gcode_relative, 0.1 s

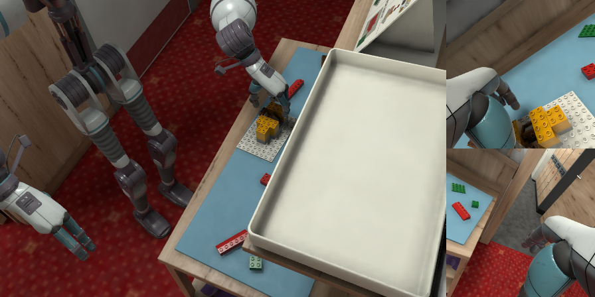R 428 -436 248, 1 1 -100, 100 1 1, 119, tips 21 -14 152, 30 130 154, 6 130 155. L 532 227 109, -1 0 -100, -99 -16 1, 51, tips 22 -9 153, 22 -106 154, 8 -55 93. Base. Camera 1048 -470 1096, -44 40 -80, 78 62 -12

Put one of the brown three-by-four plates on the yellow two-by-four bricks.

T2 G91 G1 X4.1 Y15.4 Z-1.6 A0.1 B0.0 C-2.5 S44.0
T2 M100 (thumb) 0.0 -3.3 0.0
T2 M100 (index) 0.1 5.1 -0.2
T2 M100 (middle) 0.0 0.0 -2.1
